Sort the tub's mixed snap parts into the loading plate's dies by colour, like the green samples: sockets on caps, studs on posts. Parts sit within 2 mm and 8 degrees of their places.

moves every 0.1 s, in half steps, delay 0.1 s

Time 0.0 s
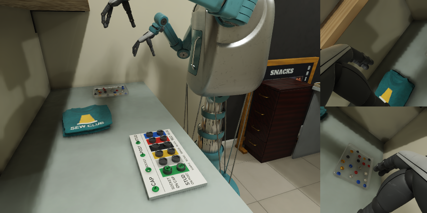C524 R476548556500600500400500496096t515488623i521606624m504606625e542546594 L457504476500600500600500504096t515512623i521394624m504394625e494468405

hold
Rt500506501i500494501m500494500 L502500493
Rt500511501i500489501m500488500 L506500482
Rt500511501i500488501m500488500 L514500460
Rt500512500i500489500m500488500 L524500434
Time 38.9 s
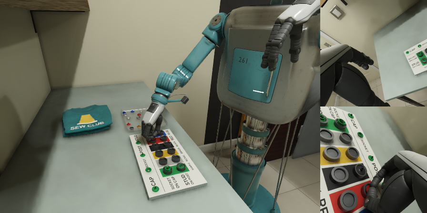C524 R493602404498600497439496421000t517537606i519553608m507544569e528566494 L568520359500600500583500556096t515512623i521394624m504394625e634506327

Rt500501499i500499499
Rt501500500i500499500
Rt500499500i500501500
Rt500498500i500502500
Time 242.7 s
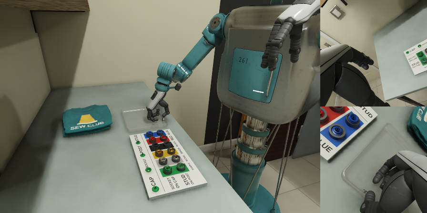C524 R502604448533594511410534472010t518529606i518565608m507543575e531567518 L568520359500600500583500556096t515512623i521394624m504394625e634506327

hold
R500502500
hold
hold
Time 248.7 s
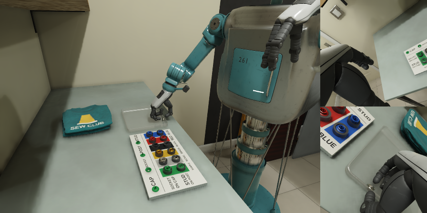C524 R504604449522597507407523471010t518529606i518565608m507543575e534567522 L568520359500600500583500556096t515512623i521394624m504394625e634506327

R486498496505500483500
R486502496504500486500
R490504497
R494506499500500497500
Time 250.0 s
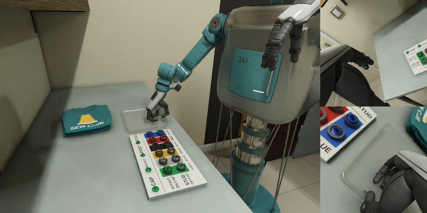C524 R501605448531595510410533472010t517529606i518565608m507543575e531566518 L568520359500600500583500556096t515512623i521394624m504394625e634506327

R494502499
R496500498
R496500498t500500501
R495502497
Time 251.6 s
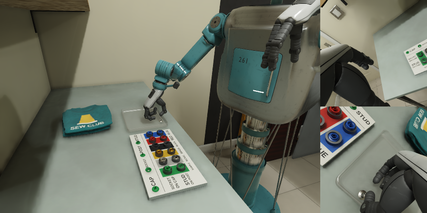C524 R498602447529595511413531463010t517529607i518565608m507543575e529564519 L568520359500600500583500556096t515512623i521394624m504394625e634506327

R500498500493470503500
R503498500493468503500
R503496500491468505500
R501496502491466505500
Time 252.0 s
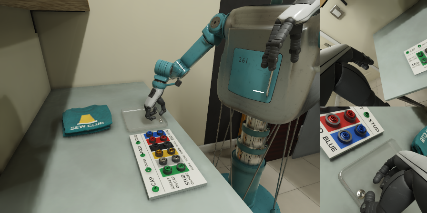C524 R498601447524596512422526443010t517529607i518565608m507543575e528562524 L568520359500600500583500556096t515512623i521394624m504394625e634506327

R500496500491466505500
R500496500493464503500
R502494499493464503500
R503494500491464505500
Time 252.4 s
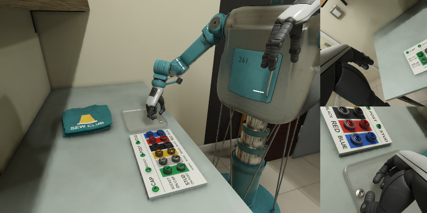C524 R498601447518598512439520423010t517529607i518565608m507543575e527560529 L568520359500600500583500556096t515512623i521394624m504394625e634506327

R503496500491464505500
R503498500491462505500
R503498500491462505500
R503500500490464503500
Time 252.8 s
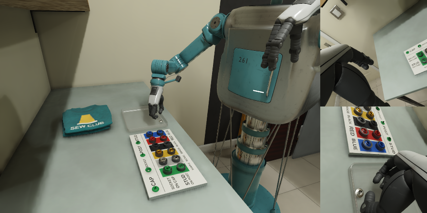C524 R499600447511599509462513409010t517529607i518565608m507543575e526557532 L568520359500600500583500556096t515512623i521394624m504394625e634506327

R503502500493464503500
R503502500493464503500
R503502500491464505500
R503502500491466505500
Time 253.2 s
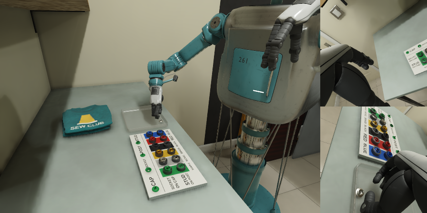C524 R499600447507600506487506401010t517529607i518565608m507543575e525554534 L568520359500600500583500556096t515512623i521394624m504394625e634506327

R501502502493468503500
R501502502493468503500
R501500502493470503500
R501500502493470503500
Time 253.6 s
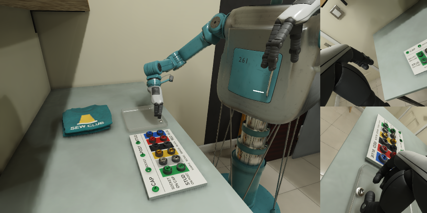C524 R499601447503600501510500401010t517529607i518565608m507543575e524553534 L568520359500600500583500556096t515512623i521394624m504394625e634506327

R500500500494472502500
R502502499495476504500
R500500500497486502500
hold
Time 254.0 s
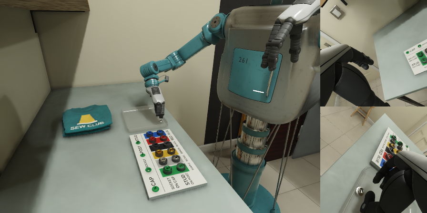C524 R500601447501600497529497404010t517529607i518565608m507543575e523553533 L568520359500600500583500556096t515512623i521394624m504394625e634506327

R500500500
hold
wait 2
R504508502
R508518504
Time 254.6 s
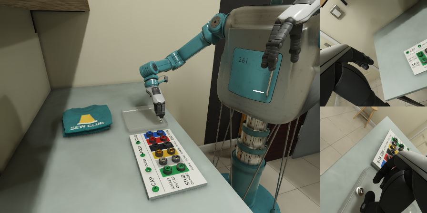C524 R500601447501600497529497404010t517529607i518565608m507543575e523553533 L568520359500600500583500556096t515512623i521394624m504394625e634506327

R510528503
R507534502
R504528502
R500516500
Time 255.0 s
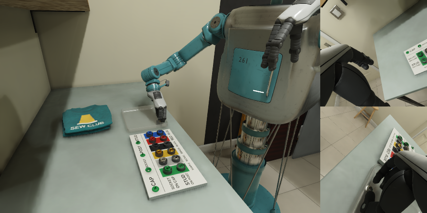C524 R501607448501600497529497404010t517529607i518565608m507543575e525555533 L568520359500600500583500556096t515512623i521394624m504394625e634506327

R500508500
R500504500
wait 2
Rt500505500i501495500
hold
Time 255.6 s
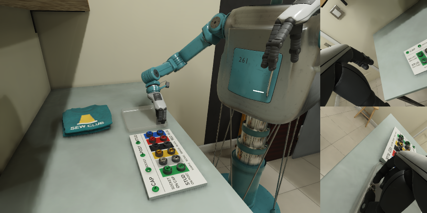C524 R501608448501600497529497404009t518530606i518564608m507543575e525555533 L568520359500600500583500556096t515512623i521394624m504394625e634506327

Ri500495500
Ri500495500
Rt500499500i500499500
Rt500500499i500498499m500500498
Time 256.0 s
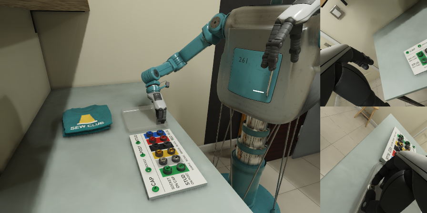C524 R501608447501600497529497404005t517532607i518559608m507543575e525555533 L568520359500600500583500556096t515512623i521394624m504394625e634506327

R500496500m500500497
R500484500t500502499i500498499m500500497
R503468485500502500500t500503499m500500497
R506454459500510500500
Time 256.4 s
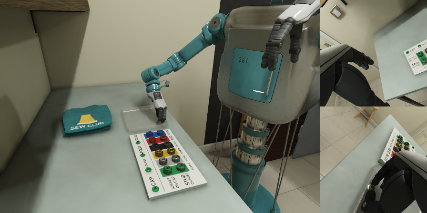C524 R501605446501600497529497404005t518532606i518559608m507543571e524555533 L568520359500600500583500556096t515512623i521394624m504394625e634506327

R512458429500516500500t500502499m500500497
R516478405500520500500
R518492391500522500500
R518496388500526500500
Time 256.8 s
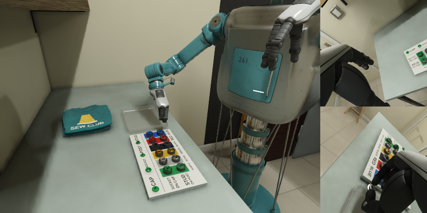C524 R504599428501600497516497401004t518532607i518560608m507543568e522559519 L568520359500600500583500556096t515512623i521394624m504394625e634506327

R520498387500526500500
R520498387500528500500
R518498388498528501500
R518498388498528501500
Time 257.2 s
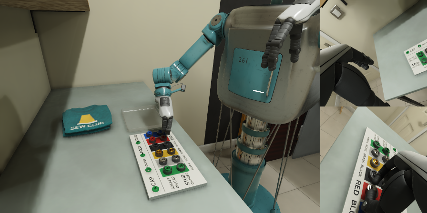C524 R508599405500600497496497400004t518532607i518560608m507543568e524563498 L568520359500600500583500556096t515512623i521394624m504394625e634506327

R518498391498528501500
R517498399498526501500
R514502415498526501500
R510508433500526500500
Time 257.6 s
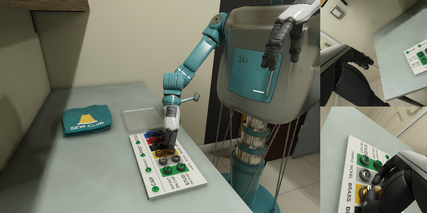C524 R512598384499600497476497403004t518532607i518560608m507543568e530563478 L568520359500600500583500556096t515512623i521394624m504394625e634506327

R508514455500524500500
R504518479498520501500
R501516494498514501500
R500508500500508500500
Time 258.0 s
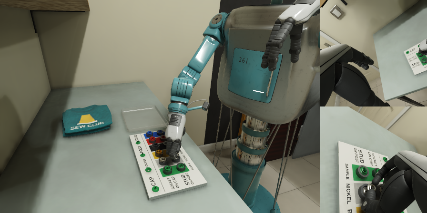C524 R513601377499600497463497407004t518532607i518560608m507543568e534563472 L568520359500600500583500556096t515512623i521394624m504394625e634506327

R500502500
hold
hold
R500506500
R500510500
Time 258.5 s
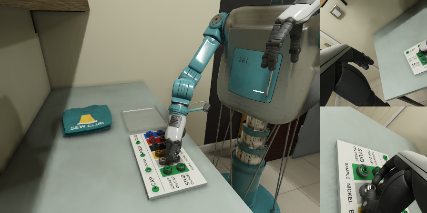C524 R513601377499600497461497408004t518532607i518560608m507543568e535563472 L568520359500600500583500556096t515512623i521394624m504394625e634506327

R500510500
R500508500
hold
hold
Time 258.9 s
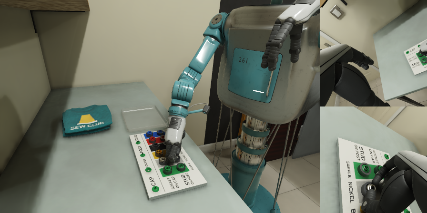C524 R513603377499600497461497408004t518532607i518560608m507543568e535563472 L568520359500600500583500556096t515512623i521394624m504394625e634506327

Rt500501499
Rt500501500i500499500
Rt500499500i500501500
Rt500498500
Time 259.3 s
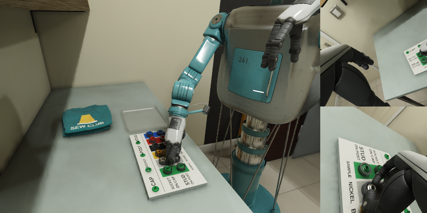C524 R513603377499600497461497408004t518532607i518560608m507543568e535563472 L568520359500600500583500556096t515512623i521394624m504394625e634506327

Rt500497500i500503500
Rt500497500i500504500
Rt500495501i499507500m500500501
Rt500495501i499506500m500500503
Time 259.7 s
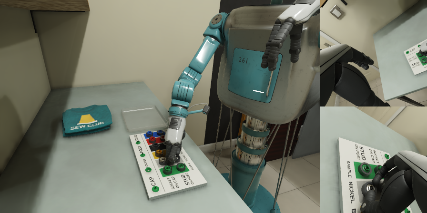C524 R513603377499600497461497408009t518529606i518563608m507543568e535563472 L568520359500600500583500556096t515512623i521394624m504394625e634506327

Rm500500504
Rt499497500i499500500m500500504
R501500502i500499500
R500490500
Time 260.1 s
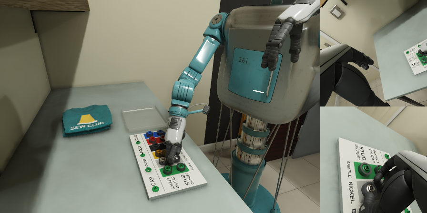C524 R513603377499600497461497408015t517525606i517567608m507543573e535564472 L568520359500600500583500556096t515512623i521394624m504394625e634506327

R498476501t500502500
R495456509498498501500m499500501
R486440521500494500500
R471436544500492500500
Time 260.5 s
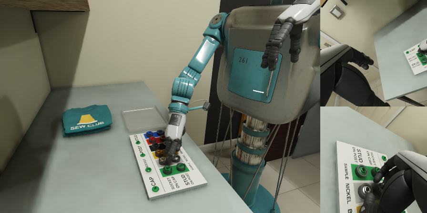C524 R512597379499600497462496407013t517526606i517567608m506543574e532562474 L568520359500600500583500556096t515512623i521394624m504394625e634506327

R460444565500492500500t500501500e453486553
R454454577500492500500e451484567
R453456579500490500500
R457460571502490499500
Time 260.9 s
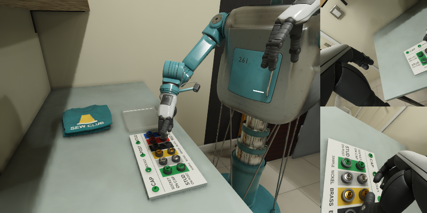C524 R504586392498600496468496405012t517528606i517567608m506543574e523559486 L568520359500600500583500556096t515512623i521394624m504394625e634506327

R462466561502492499500
R469472551500492500500
R476478540500492500500
R483486527502492499500
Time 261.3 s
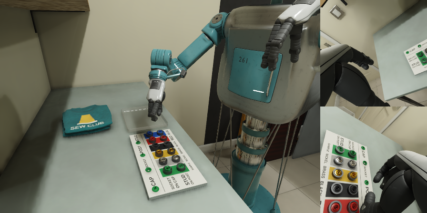C524 R496579405499600496474496403012t517528606i517567608m506543574e518557495 L568520359500600500583500556096t515512623i521394624m504394625e634506327

R490492516500494500500
R495496507500496500500
hold
hold
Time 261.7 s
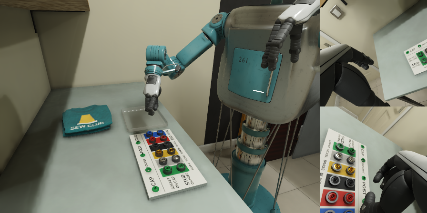C524 R494577408499600496478496402012t517528606i517567608m506543574e517556497 L568520359500600500583500556096t515512623i521394624m504394625e634506327

R500502500
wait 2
Rt501499501i500501502m500500501
Rt501494508i499509511m500501512
Rt501481517i500523517m499510532
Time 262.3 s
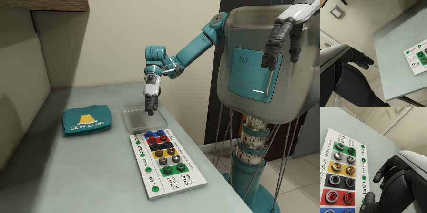C524 R494577408499600497478497402016t518526609i517570613m506543578e517556497 L568520359500600500583500556096t515512623i521394624m504394625e634506327

Rt499469516i502531513m498538546
Rt498472508i504524505m499559536
Rt498479500i504511500m499551516
Rt498490498i503506499m500525501
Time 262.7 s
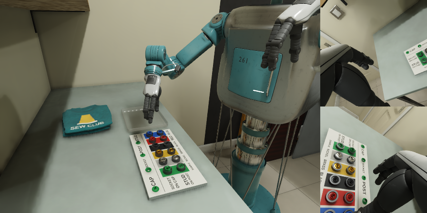C524 R494577408499600497478497402092t516493624i520602625m504597626e517556497 L568520359500600500583500556096t515512623i521394624m504394625e634506327

Rm500509499
hold
Ri500502499
Rm500501500
hold
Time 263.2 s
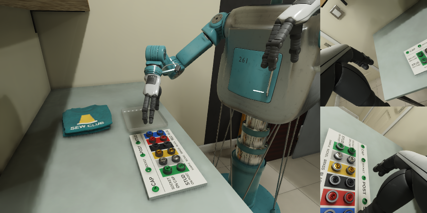C524 R494577408499600497478497402096t515488623i521603625m504606625e517556497 L568520359500600500583500556096t515512623i521394624m504394625e634506327

hold
R496500511500496500500t500510501i500497500m500495500
R490500526500492500500t500516501i500491500m500489500
R479502547500490500500t500515501m500488500
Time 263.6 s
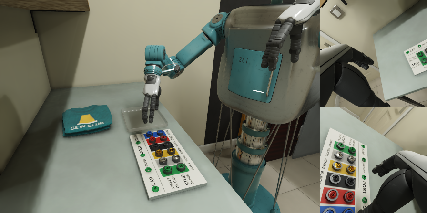C524 R493577410499600497481497402086t515498624i521596627m504601625e517555499 L568520359500600500583500556096t515512623i521394624m504394625e634506327

R471504567500488500500t500512500i500495498m500488500
R465504584500488500500t500513500i500493499m500488500
R461506595500486500500t500513500i500489500m500488500
R458504598500486500500t500512500i500488500m500488500
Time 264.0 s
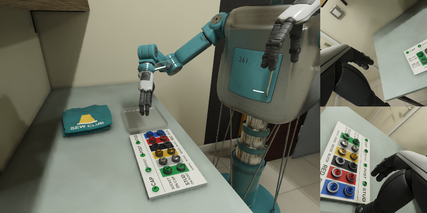C524 R486578427499600496490496401056t515514624i521586625m504585625e516553513 L568520359500600500583500556096t515512623i521394624m504394625e634506327

R456504599502486499500t500510500i500488500m500488500
R458506598502486499500t500509500i500488500m500488500
R459506599500486500500t500509500i500488500m500488500
R459506599500486500500t500499500i500499500m500499500
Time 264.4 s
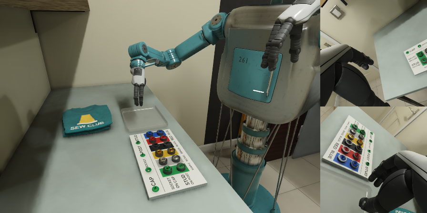C524 R478579447500600496500496400029t515526625i521570626m504569626e517549528 L568520359500600500583500556096t515512623i521394624m504394625e634506327

R458504598502486499500t500503499i500497499m500498499
R458504598502484499500t500503500i500495500m500496500
R458506598500484500500t500503500i500497500m500497500
R458506598501486502500t500502500i500498500
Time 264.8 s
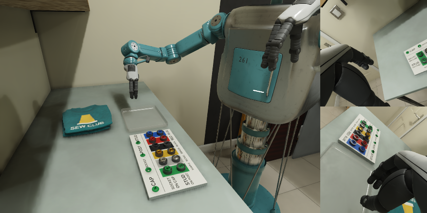C524 R469580468501600496511496401023t515528624i521566625m504566625e518544536 L568520359500600500583500556096t515512623i521394624m504394625e634506327

R459504597501486502500t500499500m500499500
R462504590500486500500t500503499i500497499
R466504579500486500500t500501500i500498500m500498500
R472504564503488500500t500502500i500499500m500499500
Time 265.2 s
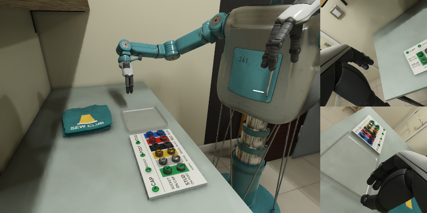C524 R461581487501600496521495402020t515530624i521564625m504565625e516539538 L568520359500600500583500556096t515512623i521394624m504394625e634506327

R479502550503488500500t500502500i500499500
R486502534503488500500t500501500i500501500m500499500
R491502520501490502500t500499500i500500501
R495502509
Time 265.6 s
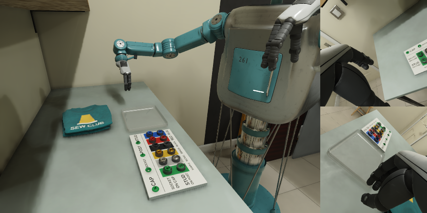C524 R457581495501600497529496404018t515531624i521564625m504564625e514537536 L568520359500600500583500556096t515512623i521394624m504394625e634506327

Ri500499500
hold
hold
R508506494489500496500
R517514486477500493500
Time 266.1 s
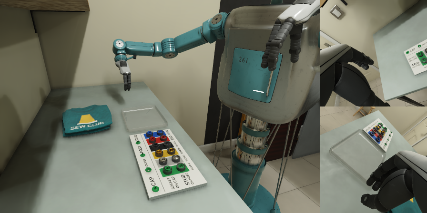C524 R457581495501600496529496405019t515530624i521563625m504563625e514537536 L568520359500600500583500556096t515512623i521394624m504394625e634506327

R528526475468500489500
R540534463466500489500
R545538457464500487500
R546540458466500489500
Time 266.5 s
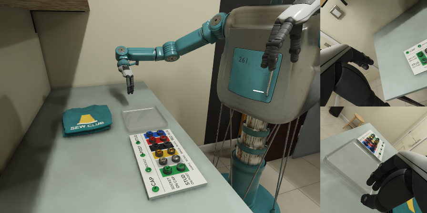C524 R464587488508596474528472408019t515530624i521563625m504563625e519545536 L568520359500600500583500556096t515512623i521394624m504394625e634506327

R540546463467500491500
R533552468471500492500
R521552481482500494500
R509546493
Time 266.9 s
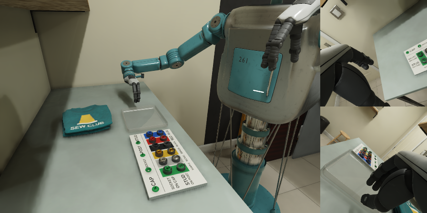C524 R472597480514587453526451417019t515530624i521563625m504563625e523553532 L568520359500600500583500556096t515512623i521394624m504394625e634506327

R502532499
R500520500
hold
R500504500
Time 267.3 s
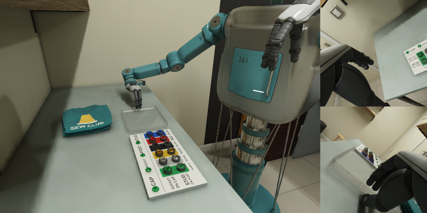C524 R473602480515586452525450417018t515531624i521563625m504563625e522554529 L568520359500600500583500556096t515512623i521394624m504394625e634506327

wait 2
R500506500t500502501i500495500m500495500
R500508500
Rt499502501i500495500m500495500
Rt499502501i500495500m500495500
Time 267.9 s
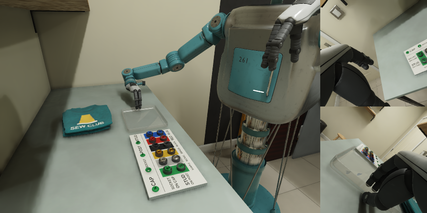C524 R473603480515587452525450417009t516535624i521559625m504559625e522554529 L568520359500600500583500556096t515512623i521394624m504394625e634506327

Rt499502501i500495500m500495500
Rt500503501i500494500m500497500
Rt500504500i500500499m500500499
Rt501511495i499491496m500495497
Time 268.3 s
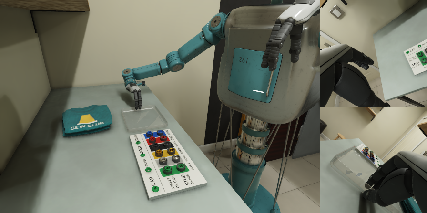C524 R473603480515587452526450417002t515539625i521556626m504556626e522554529 L568520359500600500583500556096t515512623i521394624m504394625e634506327

Rt503523489i499482492m501490495
Rt504532482i498476488m501486493
Rt504531483
hold
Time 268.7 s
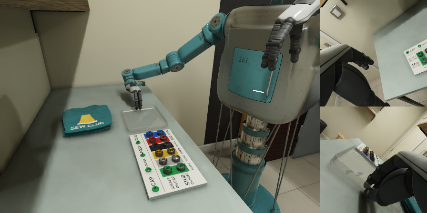C524 R473603480515587453525450417000t516542623i522554625m505555625e522554529 L568520359500600500583500556096t515512623i521394624m504394625e634506327

hold
Rt504529484i497477488
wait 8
R502492499
R502482499
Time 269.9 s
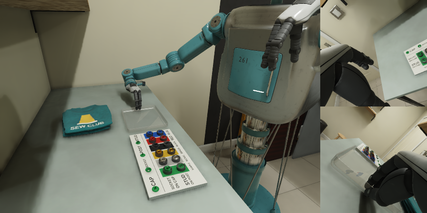C524 R473603480515587453526450417000t516542623i521554625m505555625e522554529 L568520359500600500583500556096t515512623i521394624m504394625e634506327

R500474500
R498470501
R500474500
R500482500
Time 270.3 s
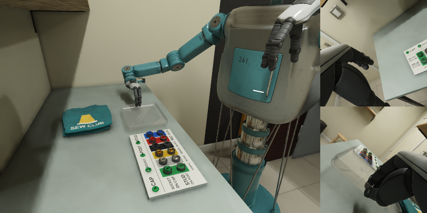C524 R473597480515587453526451417000t516542623i521554625m505555625e523553532 L568520359500600500583500556096t515512623i521394624m504394625e634506327

R501490502
hold
hold
R500500500
